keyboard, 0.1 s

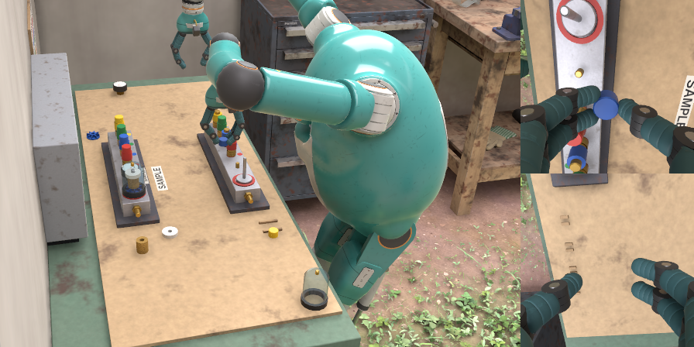R -158 772 1873, 0 100 0, -96 0 -27, 43, tips 0 -31 145, 12 29 147, -12 29 147. L -55 829 1529, 0 100 -1, -96 0 -28, 15, tips 0 17 145, 12 -14 146, -12 -15 146. Base. Camera 973, 2 52 85, 100 -5 0

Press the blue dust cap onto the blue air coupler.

L> r2 w25 x14
